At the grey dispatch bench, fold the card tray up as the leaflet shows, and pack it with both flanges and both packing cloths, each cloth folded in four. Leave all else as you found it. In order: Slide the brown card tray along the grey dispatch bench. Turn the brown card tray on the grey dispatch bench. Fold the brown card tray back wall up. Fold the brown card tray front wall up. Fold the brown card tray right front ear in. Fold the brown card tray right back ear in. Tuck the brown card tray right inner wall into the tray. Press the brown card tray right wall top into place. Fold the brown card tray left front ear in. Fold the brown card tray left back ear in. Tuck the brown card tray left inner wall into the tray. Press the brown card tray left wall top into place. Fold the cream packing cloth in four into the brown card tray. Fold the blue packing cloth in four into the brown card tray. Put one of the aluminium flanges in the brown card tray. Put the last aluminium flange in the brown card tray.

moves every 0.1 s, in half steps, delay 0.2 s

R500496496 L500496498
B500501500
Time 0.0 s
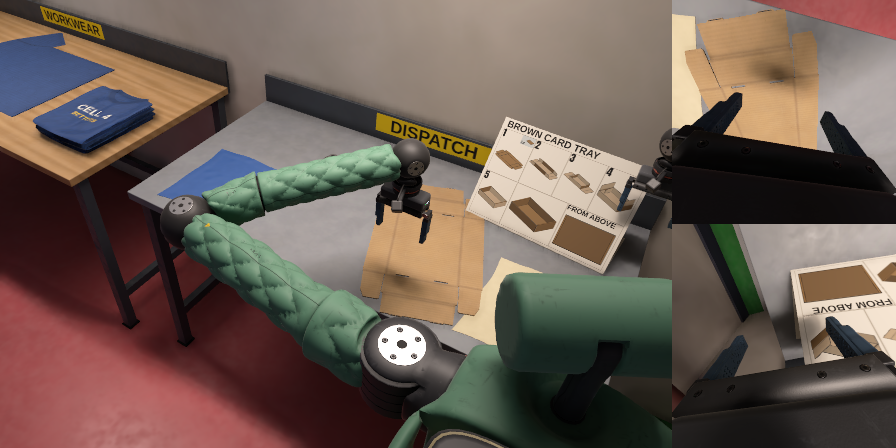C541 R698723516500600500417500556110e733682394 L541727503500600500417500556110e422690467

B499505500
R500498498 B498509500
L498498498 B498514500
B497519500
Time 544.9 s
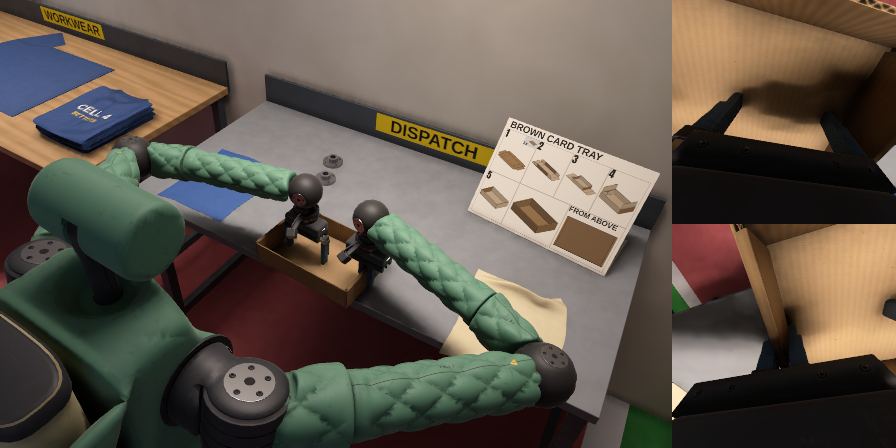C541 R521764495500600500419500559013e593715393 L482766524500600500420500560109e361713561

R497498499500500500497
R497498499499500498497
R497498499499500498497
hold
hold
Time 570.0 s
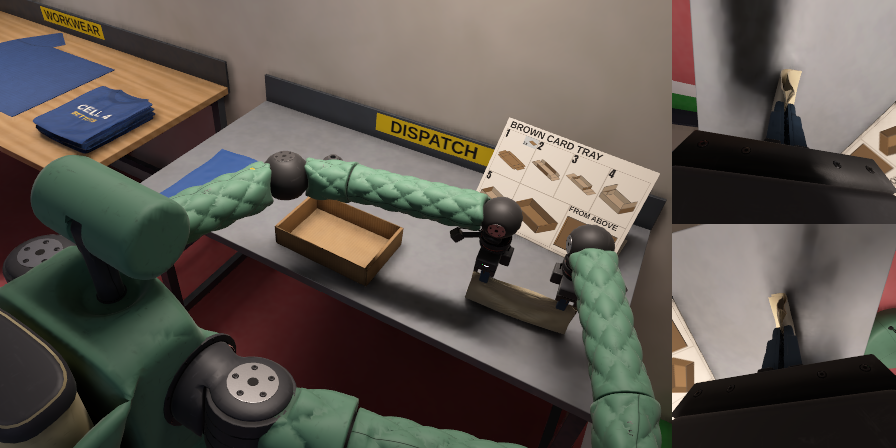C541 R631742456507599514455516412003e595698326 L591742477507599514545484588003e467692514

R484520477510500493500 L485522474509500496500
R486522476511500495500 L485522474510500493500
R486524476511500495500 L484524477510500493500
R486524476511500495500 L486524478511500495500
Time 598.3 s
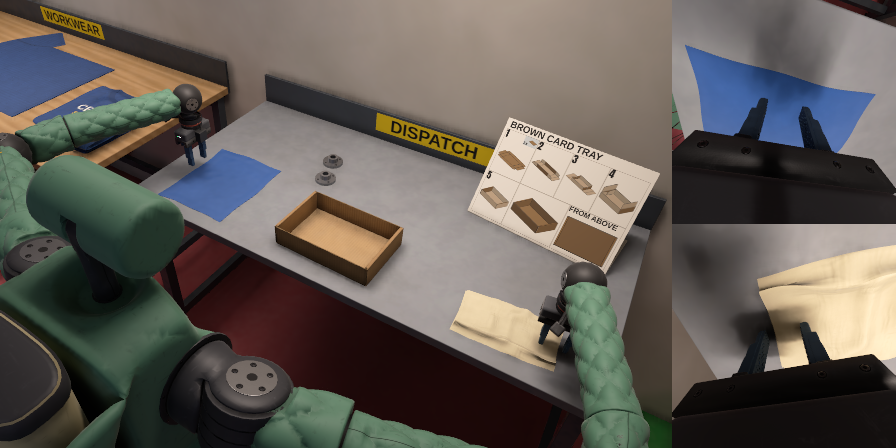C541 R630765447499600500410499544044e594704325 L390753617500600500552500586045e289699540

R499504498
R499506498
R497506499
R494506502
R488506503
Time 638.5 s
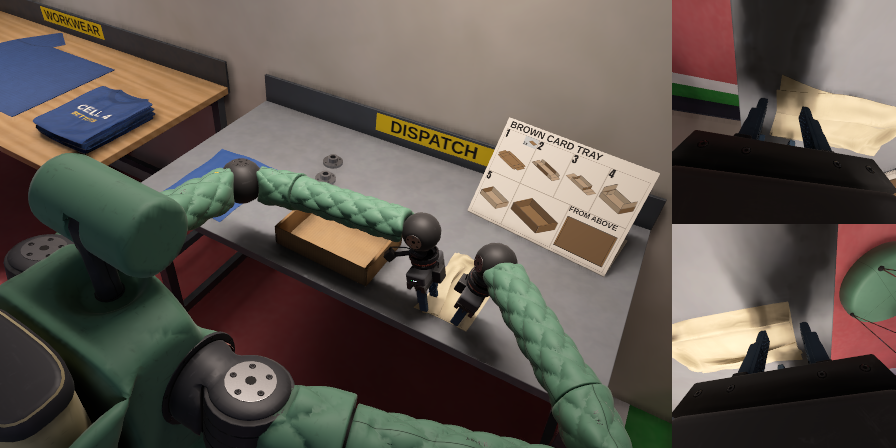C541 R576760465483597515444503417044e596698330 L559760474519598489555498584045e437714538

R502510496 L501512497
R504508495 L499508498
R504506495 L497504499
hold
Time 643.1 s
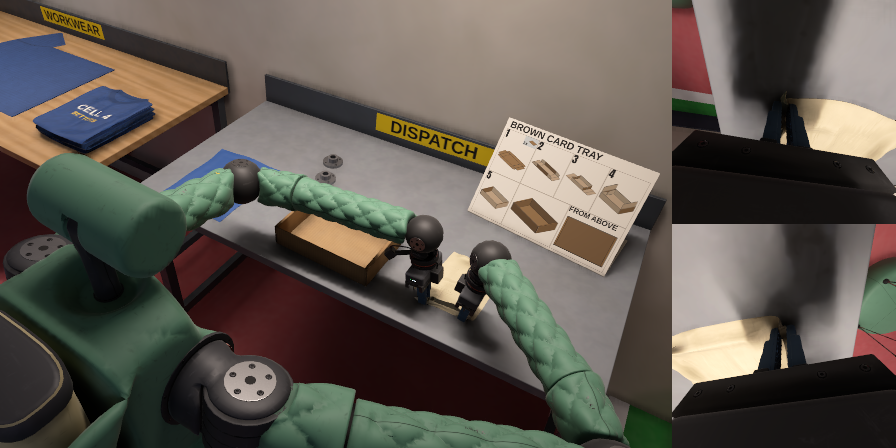C541 R580766469491599509444503417009e598701338 L558766482512599495556498583009e437715538

R502496499 L497496502
R501486502 L499486503
R501474502 L499474503
R502462503 L499462506
R502454506 L500456507
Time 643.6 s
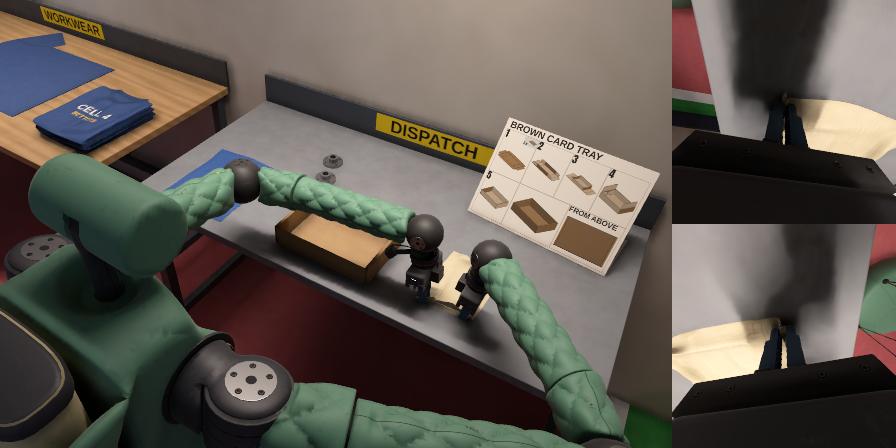C541 R581765469491599509444502417008e598701339 L558765482511599495556498583005e437714538

R504450509 L504450509
R507450510 L505448511
R509448513 L506448513
R508448516 L508448516e517470493
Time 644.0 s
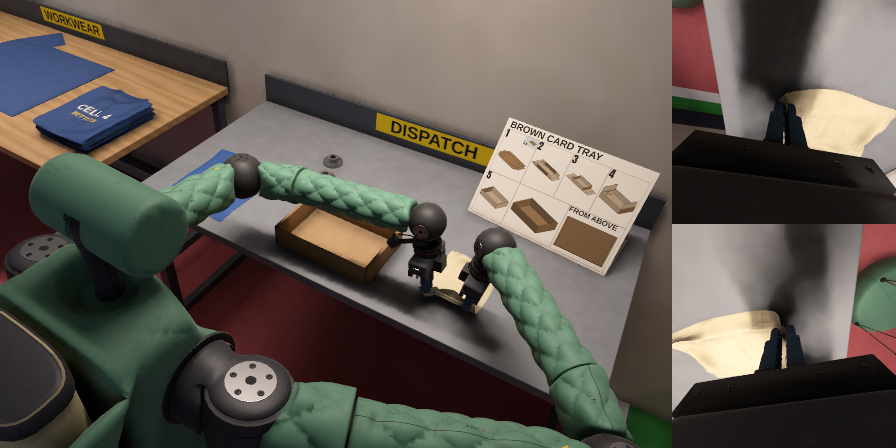C541 R582757470491599509444503417008e598699340 L559756484512599495556498583004e438710538

R512446521 L510446522
R516446523499502498500e505488535 L512446525
R516446528e505486535 L516448528
R517446529e505484543 L518446531500502500500
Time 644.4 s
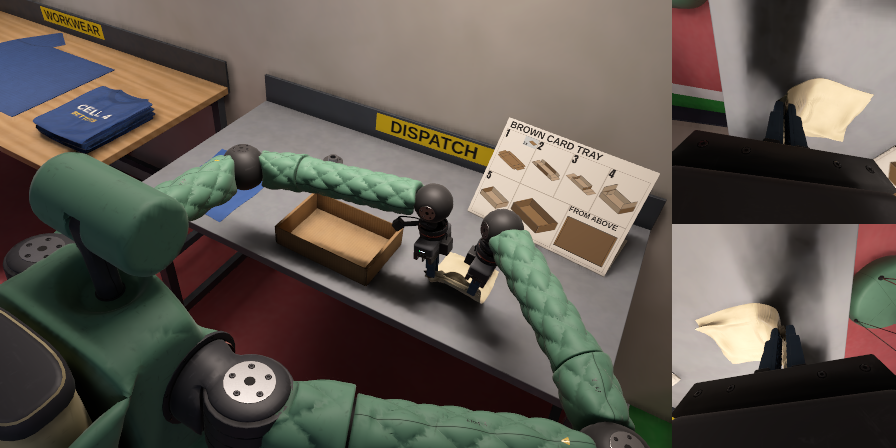C541 R584746474491599509444502417008e598696343 L562746487512599495556498583004e439703539

R520446530500502500500 L519448533
R519448533 L518450534501502502500
R521450534 L519446535
R521454534 L519454535
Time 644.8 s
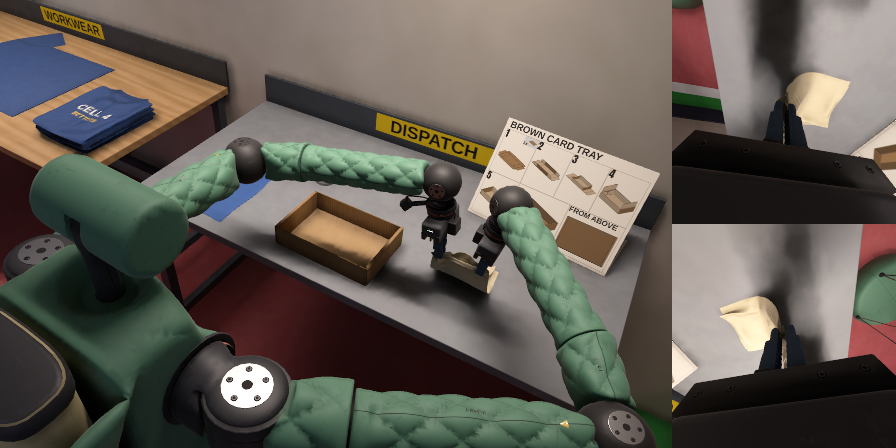C541 R589736480491599509443502418008e599692350 L566736494511599495556498583004e441698538

R523454538502502499500 L521456539500502500500
R521456539 L521458539e522476483
R521456539 L520458540
R518456538499502498500 L518456541502500499500
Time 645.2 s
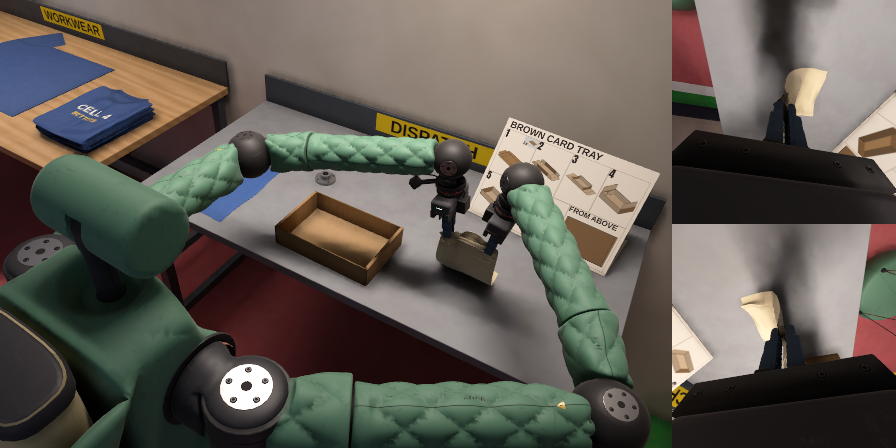C541 R594726488491599509442502418008e600690358 L571726502510599495557498582004e444692536

R513456534 L513456537502502499500
R508450533 L510452537
R499446534502502499500 L501450538500502500500
R490446536 L491448537
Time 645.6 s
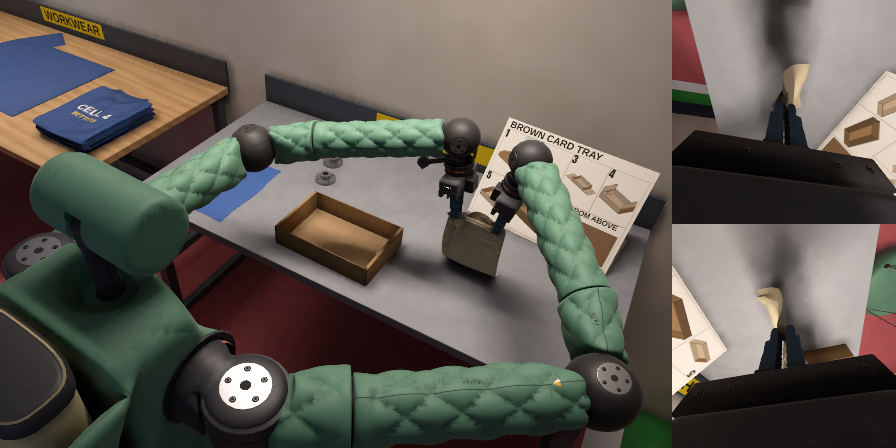C541 R598717497491599509441502419008e599686368 L576717510511599494558498581004e446685534

R480450531501502497500 L481450532502502499500
R471456524499502498500 L472456526502502499500e495482503
R462462516 L463460517e487484509
R455464511 L456462513e480490513
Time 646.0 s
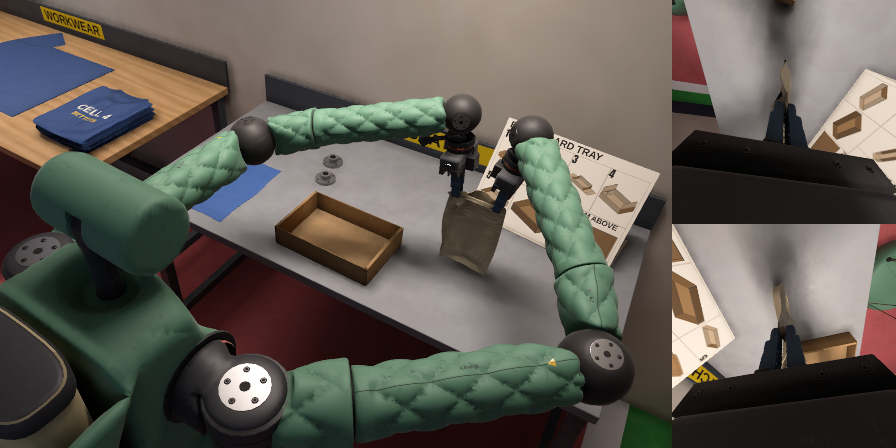C541 R597707504491599509440502420008e598682376 L575707518511599494559498581004e446680534

R447464507e495488525 L447466507e473496518
R443466505 L441468506
R436468502 L437468503500502500500
R436474502500502500500 L436472502
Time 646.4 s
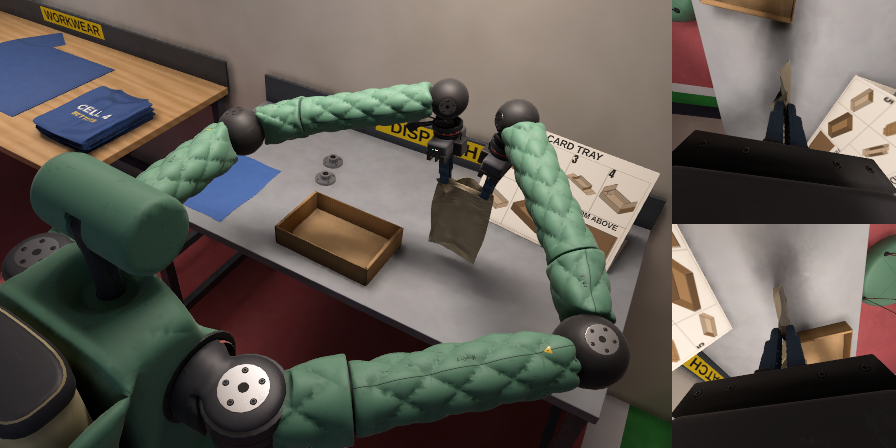C541 R588700507492599509440502420008e598679380 L567700521511599495560498580004e438677539

R435476500 L433476501
R435480500 L435480500
R438486501e496496522 L438486501e463504520
R439490502 L439490502
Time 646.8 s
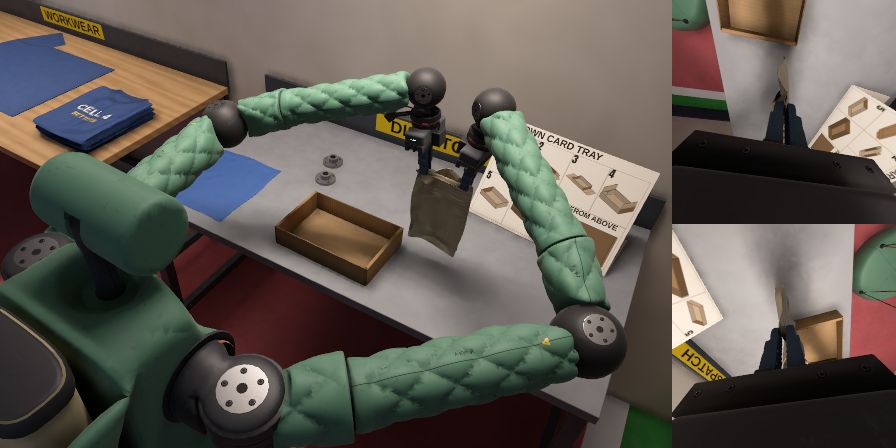C541 R575694507492599509439502421008e597677383 L553694522511599495560497580004e427676546

R436492502 L436492502
R432494500 L432492500
R432492500 L431492501e448502520
R434494499 L432494500e440474518
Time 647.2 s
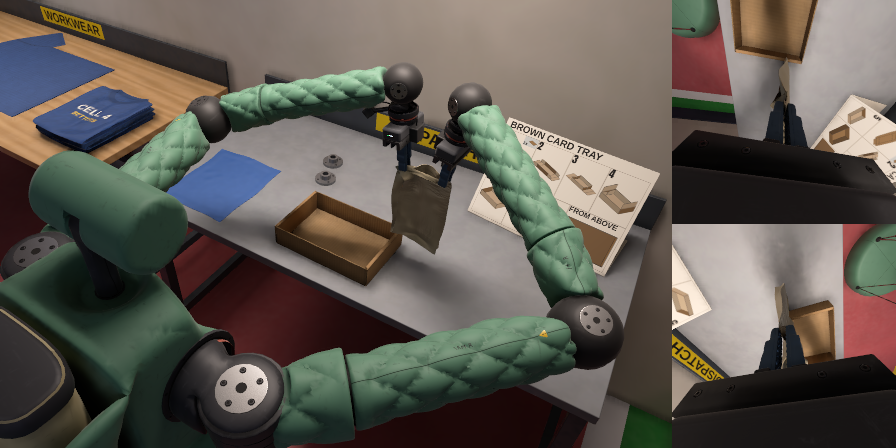C541 R562692508492599509439502421008e596675386 L540692522511599495560497580004e416676551

R436494497 L434494499e443476516
R436494497 L436494497e454496514
R438496498 L436496497e458512513
R444498499 L440496500e462510511
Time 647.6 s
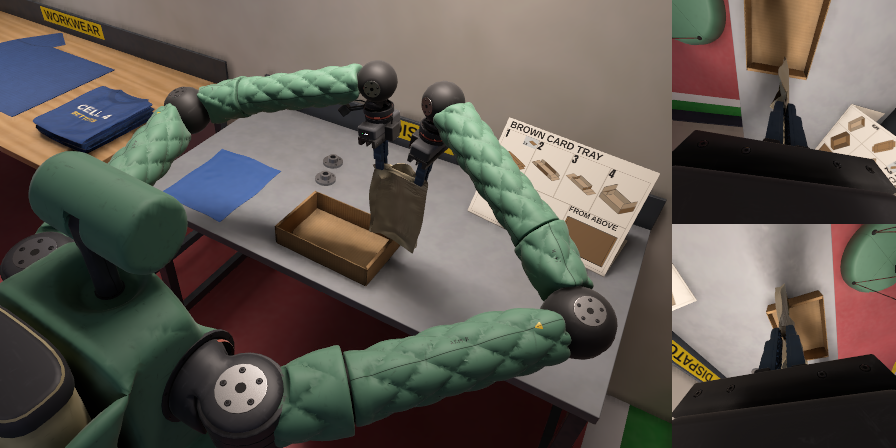C541 R548692508492599509439502421008e595674390 L526691523511599495560497580004e403672555

R447496500 L447496500
R450496497 L448496498
R453496498e492496524 L451498499
R456498498 L456498498
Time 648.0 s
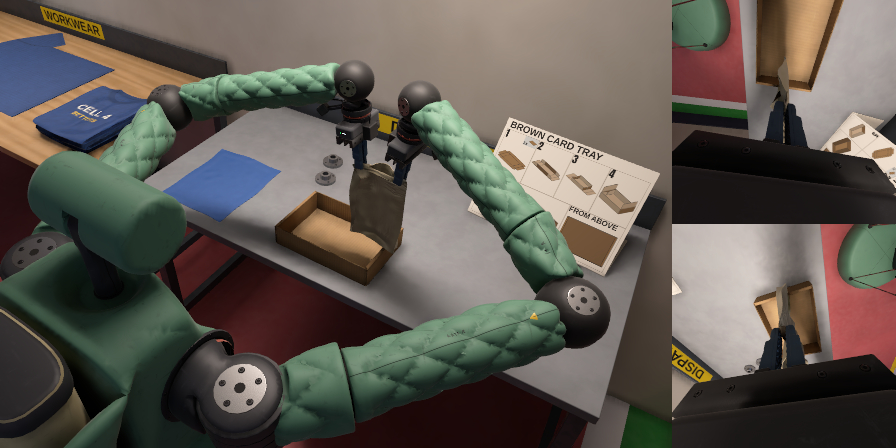C541 R536691508492599509439502421008e594673395 L514691522511599495560497580004e392673558

R458498499 L458498499
R463498498 L461498500
R466498499 L464500500
R470498498 L468500500
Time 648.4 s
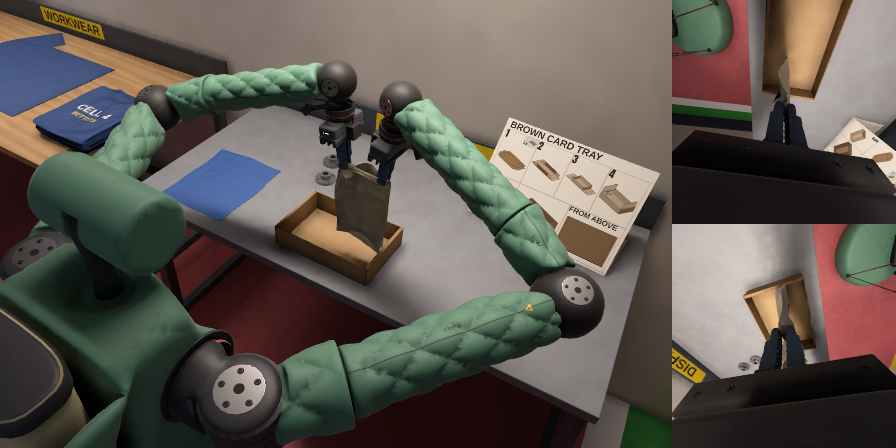C541 R527692508492599509439502421008e593672398 L505691522511599495560497580004e384674560

R477500498 L476500500
R484500498 L483498499
R492498498 L490498499
hold
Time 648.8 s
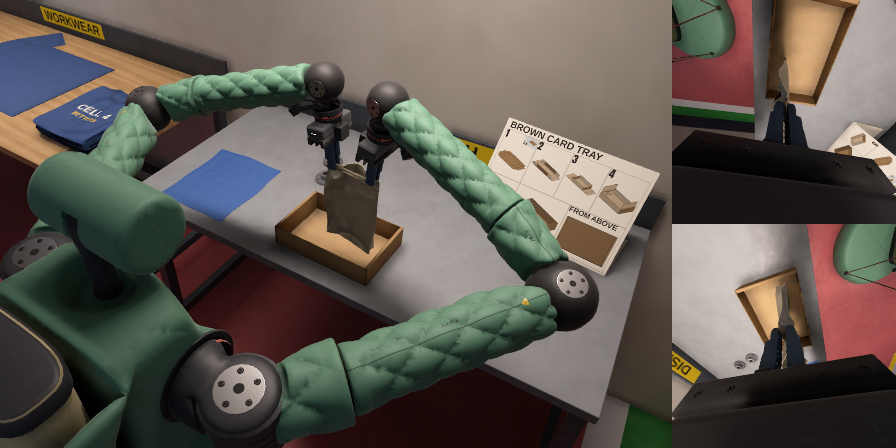C541 R521692508492599509439502421008e592671401 L499692522511599495560497580004e378675561

hold
hold
hold
hold
hold
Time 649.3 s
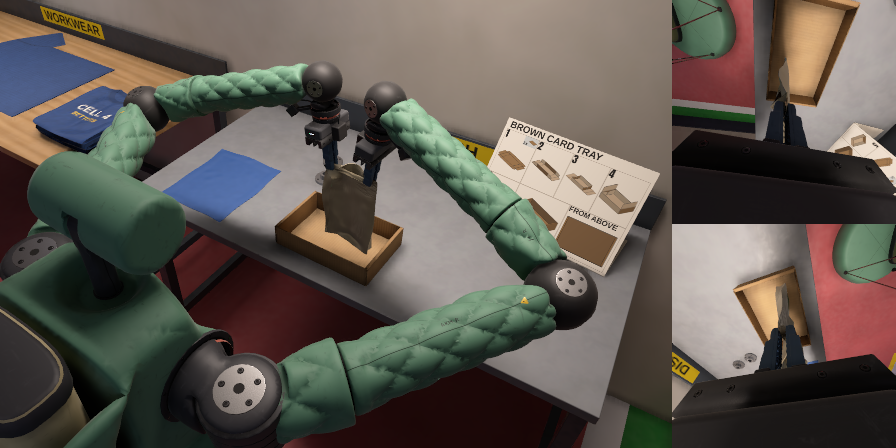C541 R520692508492599509439502421008e591671402 L498692522511599495560498580004e378676561

hold
R496508493 L496508493
R494518487 L496518486
R493530483 L495530482
R493536483 L495534482e501520502
R494538487 L494538487e497522502
R494534492 L493534490
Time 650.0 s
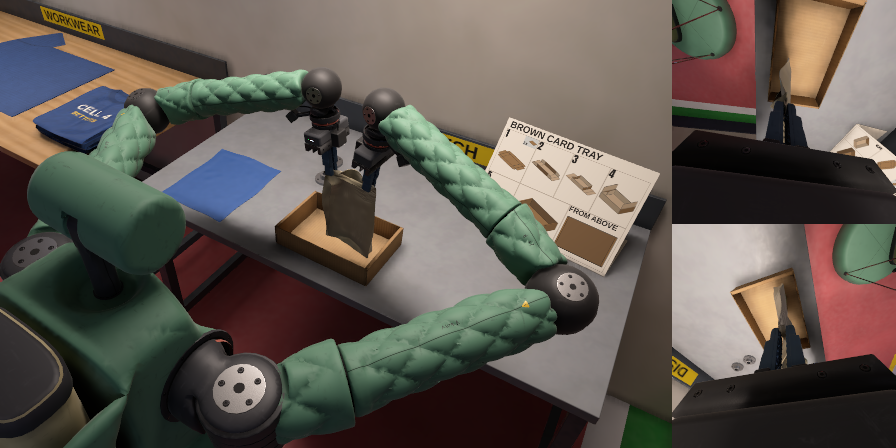C541 R519696506492599509439502421008e592674400 L498696520511599495560498580004e378678561

R495530496e503518498 L494532494
R495530496 L496530498
R497524499 L498524501
R502520506 L502520503
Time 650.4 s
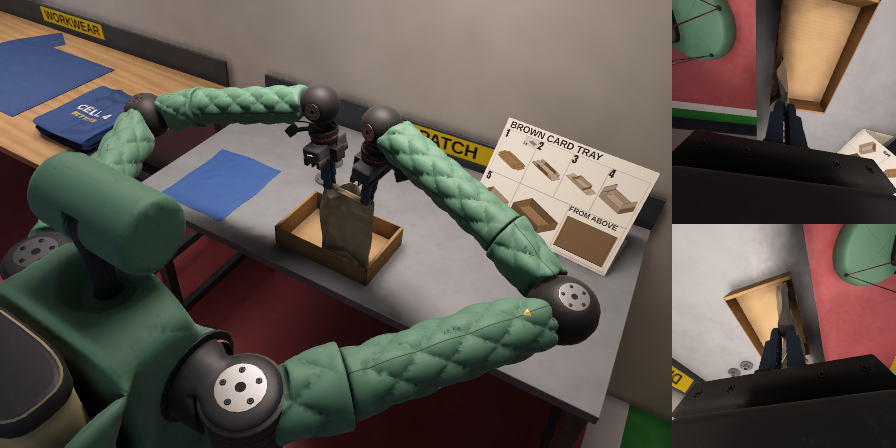C541 R519704504492599509439502421008e593677398 L497704518511599495560498580004e376681561

R507516514 L508516512
R511514519 L511514519
R512512521 L513512523
R513512523 L513512523
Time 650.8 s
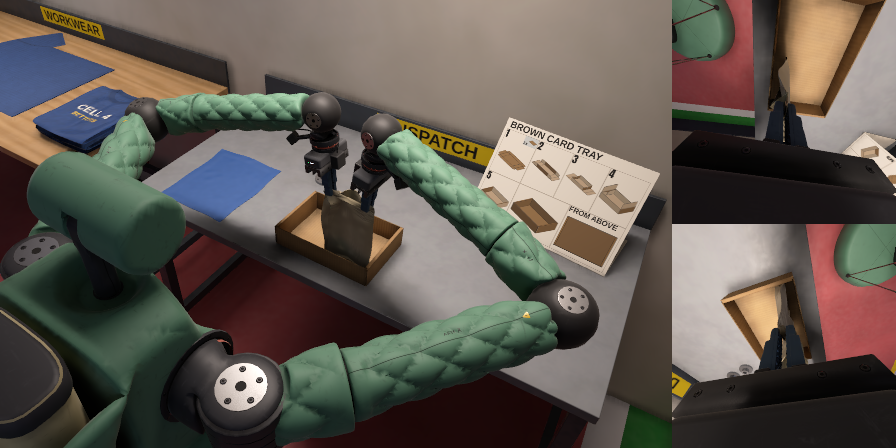C541 R519710505492599509439502421008e593680399 L498709519511599495560498580004e376684562

R516514523 L513514523
R516516523 L514516524
R515518526502500499500 L515518526
R514520524 L514520524
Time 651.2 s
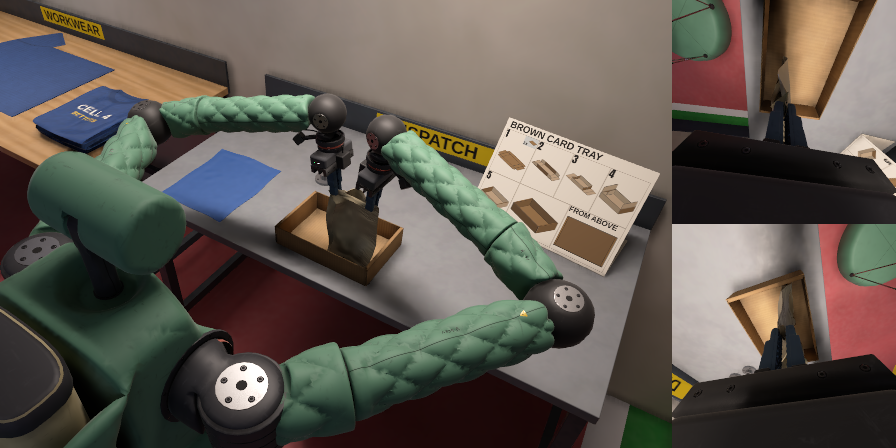C541 R523713510492599509439502421008e593682401 L501713524511599495560498580004e377686562

R514522524e496512515 L515524526
R515524526 L515524526e513512498
R515524526 L514524524
R514524524 L516522523
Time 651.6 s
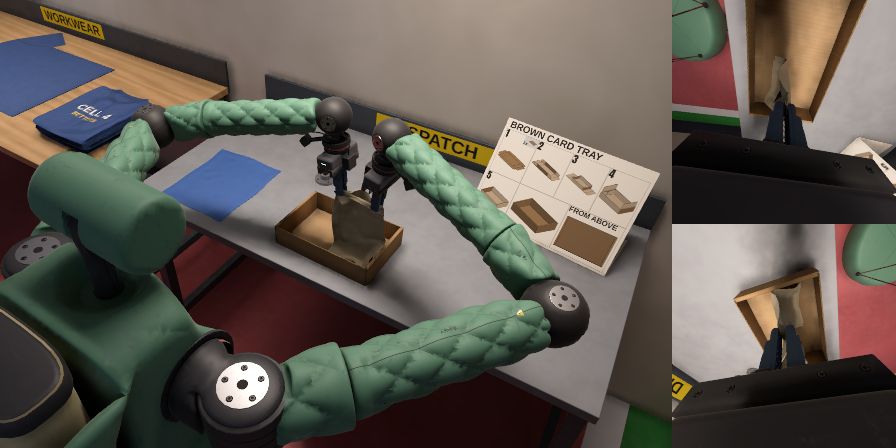C541 R527718516492599509439503421008e592684403 L505718530511599494560498580004e379689561

R514526522 L514526522
R516526523 L513526523
R513526523 L513528523
R512526521 L513526523
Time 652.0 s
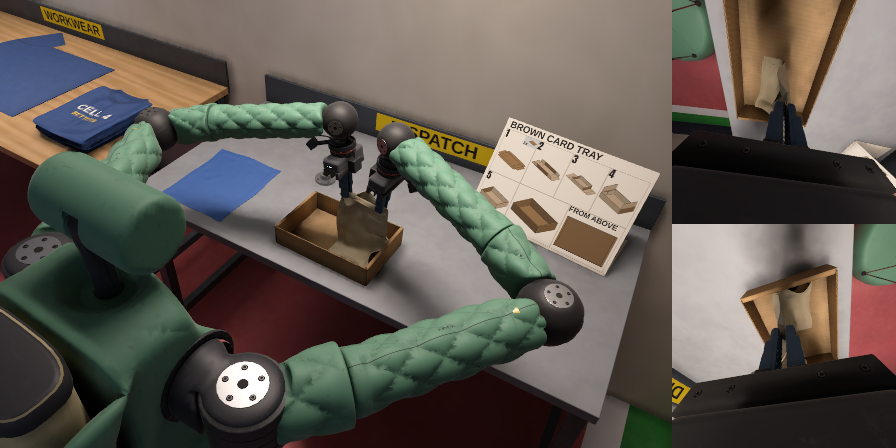C541 R530724521492599509439503421008e592687405 L509724536511599495560498580004e381691561

R512528521 L513528523
R512528521 L512528521
R512528521 L512530521
R513528520 L511530519
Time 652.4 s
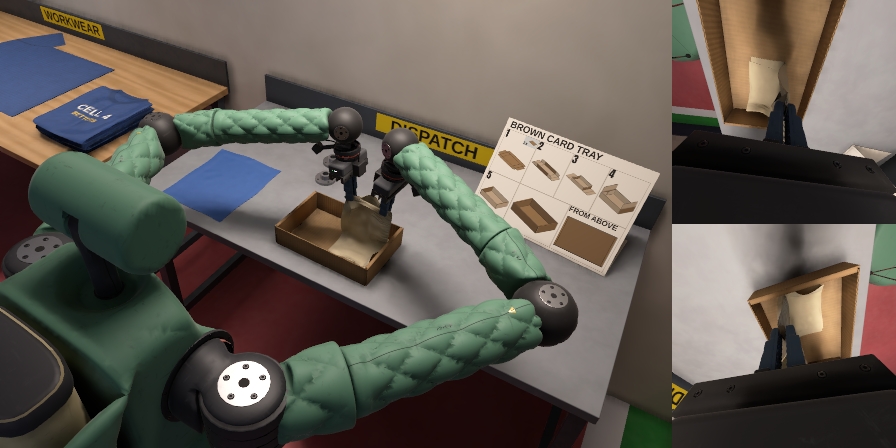C541 R534731526492599509439502421008e591690407 L512730541511599494560498580004e382695561

R512530518 L512530518
R511528517 L511526517
R508522516e492512517 L508522516
R507518514 L506520513
